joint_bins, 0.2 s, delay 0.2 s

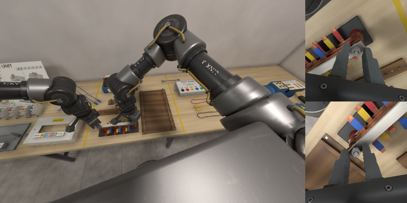R joints 101 -5 -119 106 -58 3 64, 412 2 93, 0 0 -100, 70 71 0, 22. L joints 100 27 -120 116 -63 -3 -61, 451 199 93, 0 0 -100, 85 53 -1, 22. Torso joints 806. Base. Camera 121 -24 644, 57 -19 -80, -32 -95 0

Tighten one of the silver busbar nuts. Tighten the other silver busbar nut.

135 123 119 129 139 132 51 51 126 130 132 129 125 127 210 51 127 128 128 128
